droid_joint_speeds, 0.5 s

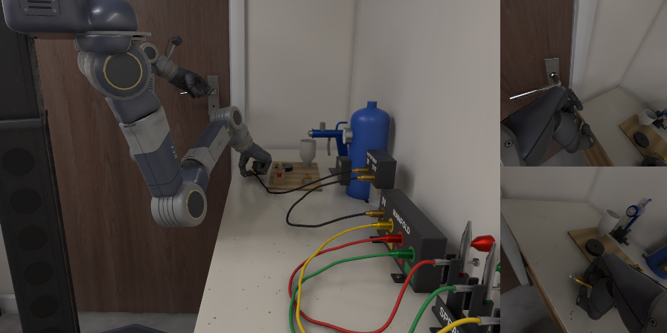R joints -5 22 -37 97 -1 -78 45, 472 52 800, -1 23 -97, 100 7 0, 1, tips 17 35 105, 19 57 108, 6 44 63, -10 41 57, -22 42 51. L joints 19 27 19 139 23 -115 42, 413 291 1022, 52 -48 -71, -68 -73 0, 17, tips 17 -24 106, 17 -69 108, 7 -43 74, -10 -40 67, -21 -39 60. Torso joints 522. Base. Camera 9 -975 1179, 39 87 -29, 91 -40 0

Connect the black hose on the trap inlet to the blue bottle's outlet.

[-0.19, 0.16, 0.05, 0.06, -0.24, -0.39, 0.48, 1.00, -0.003, -0.015, 0.010, -0.004, 0.013, 0.013, 0.000, 0.000, 0.000, 0.000, 0.003, -0.001, 0.000, 0.000, 0.000, 0.00, 0.00, 0.00, 0.00, 0.00, 0.00, 0.00, 0.82, 0.000, 0.000, 0.000, 0.000, 0.000, 0.000, 0.000, 0.000, 0.000, 0.000, 0.000, 0.000, 0.000, 0.000, 0.000, 0.000, 0.000, 0.000, 0.000]
